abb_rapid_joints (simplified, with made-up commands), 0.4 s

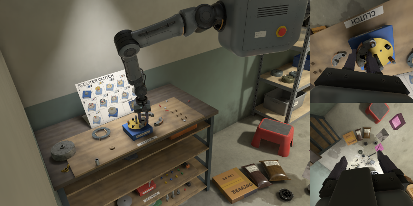R joints -46 124 18 98 -55 18 123, 453 -485 361, 0 0 -100, 0 -100 0, 94. L joints -23 82 -32 99 -36 -14 83, 204 526 91, 0 0 -100, 17 99 0, 32. Torso joints 650. Base. Camera -985 657 899, 85 -15 -50, -21 -98 -7
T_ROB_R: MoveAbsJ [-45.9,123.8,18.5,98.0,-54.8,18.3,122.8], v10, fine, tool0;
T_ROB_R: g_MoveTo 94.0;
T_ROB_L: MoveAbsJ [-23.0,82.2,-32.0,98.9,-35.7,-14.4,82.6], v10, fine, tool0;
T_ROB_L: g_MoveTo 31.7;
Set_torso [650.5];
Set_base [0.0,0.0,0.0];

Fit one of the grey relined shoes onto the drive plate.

T_ROB_L: MoveAbsJ [-22.9,82.1,-32.0,98.8,-35.7,-14.4,82.5], v10, fine, tool0;
T_ROB_L: g_MoveTo 46.7;
